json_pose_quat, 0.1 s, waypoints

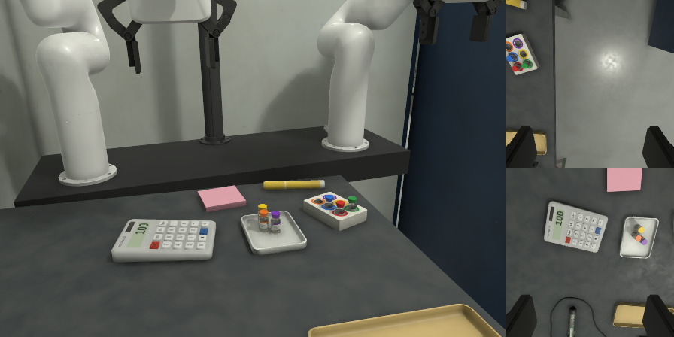R 440 -143 1027, 0 0 -100, 0 100 0, 89. L 447 292 1044, 0 0 -100, 0 100 0, 89. Camera 993 -195 1084, -90 25 -36, 28 96 -2
{"right": {"position": [0.440, -0.143, 1.027], "rotation": [0.000, 0.000, -1.000, 0.000], "gripper": 0.089}, "left": {"position": [0.447, 0.292, 1.044], "rotation": [0.001, 0.000, 1.000, -0.001], "gripper": 0.089}}

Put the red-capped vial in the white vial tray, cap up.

{"right": {"gripper": 0.049}}
